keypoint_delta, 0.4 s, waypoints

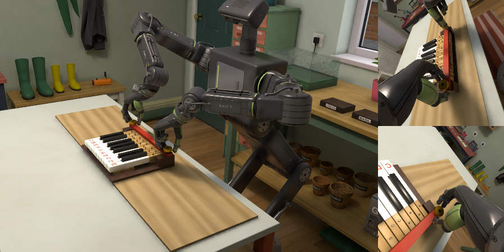R -195 591 1410, -1 100 1, -84 -1 55, 35, tips 15 22 124, 24 72 125, 6 72 125, -10 40 66, -22 39 60. L -47 590 1187, 0 100 -1, 84 0 -54, 35, tips 15 -22 124, 24 -72 126, 7 -72 126, -10 -40 66, -21 -39 59. Base. Camera 675, 1 40 92, 100 -4 0

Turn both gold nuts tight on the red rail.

R499500501513500530486501466t499500500i500499500m500500500r500500499l500500500 L497500500507500534499500471t500500500i500499500m500500500r500500500l500500500 B500500500
